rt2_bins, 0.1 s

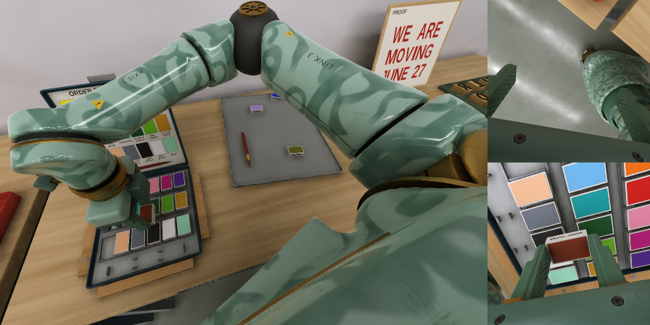R 409 21 64, -1 -2 -100, 91 -41 0, 43. L 324 403 193, 0 0 -100, 0 -100 0, 110. Base. Head -39 53. Camera 164 -47 431, 47 -38 -80, -63 -78 0

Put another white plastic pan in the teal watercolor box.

0 130 144 127 128 128 128 186 128 128 128 128 128 128 0 128 128 128 128 128
